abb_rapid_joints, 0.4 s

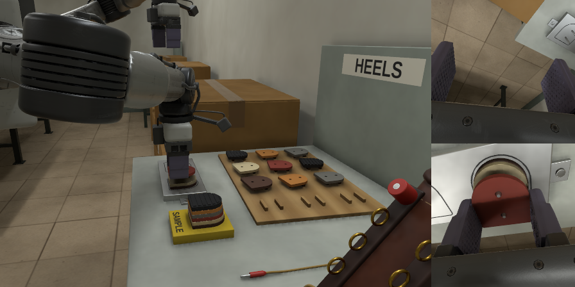R joints 97 83 -109 136 82 -81 72, 330 -362 832, -1 -1 -100, -31 -95 1, 52. L joints 113 11 -86 93 113 -97 84, 447 -41 1083, 0 0 -100, 0 -100 0, 94. Torso joints 203. Base. Camera 63 -974 1091, 49 82 -30, 86 -51 0
T_ROB_R: MoveAbsJ [96.5,82.8,-108.6,136.3,81.8,-81.5,72.2], vmax, fine, tool0;
T_ROB_R: g_MoveTo 52.4;
T_ROB_L: MoveAbsJ [112.6,11.2,-86.3,93.0,112.7,-96.6,83.9], vmax, fine, tool0;
T_ROB_L: g_MoveTo 94.0;
Set_torso [203.2];
Set_base [0.0,0.0,0.0];

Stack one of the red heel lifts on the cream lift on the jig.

T_ROB_R: MoveAbsJ [95.1,82.5,-109.4,135.9,80.1,-80.0,72.4], vmax, fine, tool0;
T_ROB_R: g_MoveTo 42.5;
Set_base [0.1,0.2,0.0];
